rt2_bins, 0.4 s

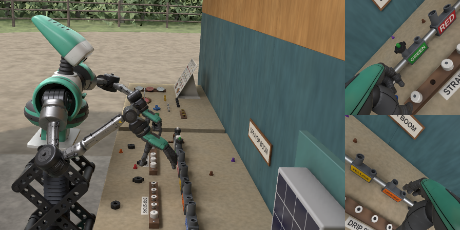R 450 -443 1029, 0 0 -100, 100 1 0, 96, tips 15 -12 123, 21 106 124, 4 106 125, -13 107 122, -28 104 102. L 439 131 940, 1 0 -100, -97 23 -1, 23, tips 15 -21 124, 15 -73 125, 6 -44 74, -10 -40 66, -21 -39 60. Base. Camera 408 -1854 1632, 6 96 -28, 100 -5 4

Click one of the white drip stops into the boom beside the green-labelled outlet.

0 128 128 128 128 128 128 0 128 128 128 128 128 128 128 128 128 128 128 128 128 128 128 125 126 119 128 128 135 195 128 128 128 128 128 128 128 128 128 128 128 128 128 128 128 128 128 128
